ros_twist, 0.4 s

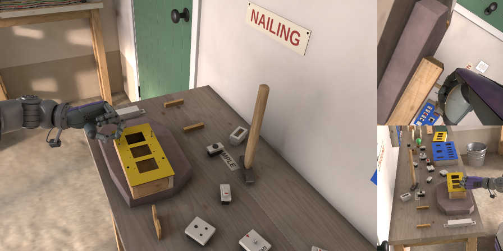R 624 164 115, 40 -90 -17, 92 39 5, 0, tips 17 42 103, 20 51 102, 5 42 113, -8 29 65, -17 31 58. Base. Camera 502 -407 601, 37 69 -62, 89 -45 3

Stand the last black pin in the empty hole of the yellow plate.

twist: {linear: {x: -0.002, y: 0.001, z: -0.013}, angular: {x: 0.00, y: 0.00, z: 0.00}}
gripper: {position: 0.000}
thumb: {thumb_x: 0.000, thumb_y: 0.000, thumb_z: 0.000}
index: {index_x: 0.000, index_y: 0.000, index_z: 0.000}
middle: {middle_x: 0.000, middle_y: 0.000, middle_z: 0.000}
ring: {ring_x: 0.000, ring_y: 0.000, ring_z: 0.000}
little: {little_x: 0.000, little_y: 0.000, little_z: 0.000}
cmd_vel: {linear: {x: 0.000, y: 0.000}, angular: {z: 0.000}}
